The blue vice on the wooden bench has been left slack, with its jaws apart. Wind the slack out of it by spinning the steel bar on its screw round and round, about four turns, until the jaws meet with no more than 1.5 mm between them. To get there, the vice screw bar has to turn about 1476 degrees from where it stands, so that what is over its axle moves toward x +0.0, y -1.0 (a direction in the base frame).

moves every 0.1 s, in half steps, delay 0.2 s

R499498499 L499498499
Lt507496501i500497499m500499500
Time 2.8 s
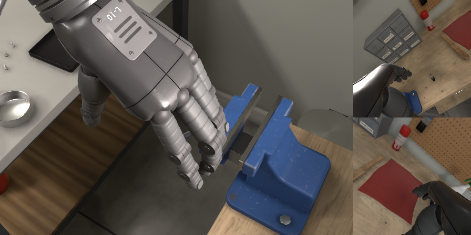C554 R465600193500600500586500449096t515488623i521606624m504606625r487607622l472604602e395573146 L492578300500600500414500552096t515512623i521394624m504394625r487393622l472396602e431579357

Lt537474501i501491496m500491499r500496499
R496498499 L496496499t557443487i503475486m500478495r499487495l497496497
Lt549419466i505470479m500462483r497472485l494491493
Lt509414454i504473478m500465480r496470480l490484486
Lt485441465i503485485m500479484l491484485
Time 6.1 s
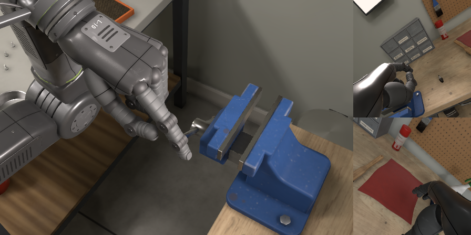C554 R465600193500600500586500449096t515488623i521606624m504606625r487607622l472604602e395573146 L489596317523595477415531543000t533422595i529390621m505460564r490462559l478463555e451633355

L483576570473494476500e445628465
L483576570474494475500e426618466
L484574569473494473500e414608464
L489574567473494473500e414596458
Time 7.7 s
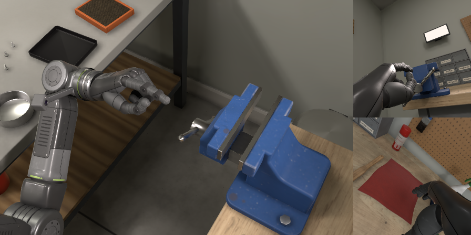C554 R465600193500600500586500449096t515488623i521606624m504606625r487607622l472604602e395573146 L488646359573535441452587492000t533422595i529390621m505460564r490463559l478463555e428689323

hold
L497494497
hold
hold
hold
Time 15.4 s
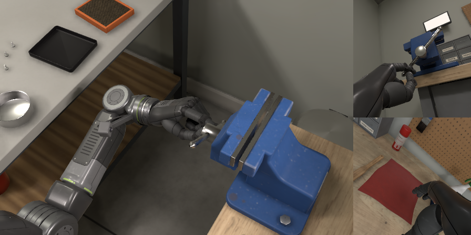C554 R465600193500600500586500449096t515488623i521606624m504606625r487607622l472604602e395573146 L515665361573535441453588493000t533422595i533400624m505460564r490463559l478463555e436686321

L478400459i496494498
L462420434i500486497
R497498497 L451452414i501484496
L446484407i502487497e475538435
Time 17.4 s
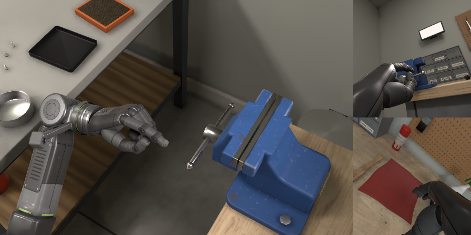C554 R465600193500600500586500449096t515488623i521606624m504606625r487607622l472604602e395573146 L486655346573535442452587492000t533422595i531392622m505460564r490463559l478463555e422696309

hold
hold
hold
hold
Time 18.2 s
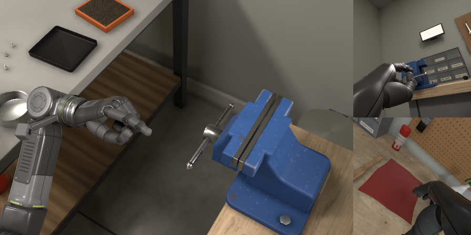C554 R465600193500600500586500449096t515488623i521606624m504606625r487607622l472604602e395573146 L480655349573535441452587492000t533422595i529390621m505460564r490463559l478463555e418695312

hold
hold
hold
hold
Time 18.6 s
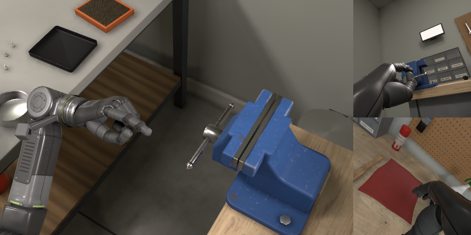C554 R465600193500600500586500449096t515488623i521606624m504606625r487607622l472604602e395573146 L480655349573535441452587492000t533422595i529390621m505460564r490463559l478463555e418695312

done
